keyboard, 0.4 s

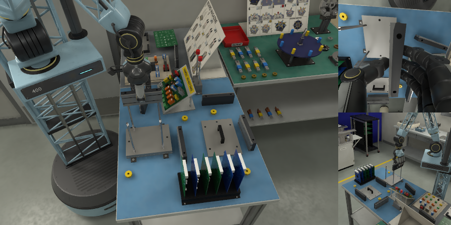R -135 677 703, -1 100 6, -12 -6 99, 17, tips 0 -21 175, 30 19 178, 0 19 177, -30 19 177. Base. Camera 928, -3 75 66, 100 4 0

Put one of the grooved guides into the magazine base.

> f72 x15
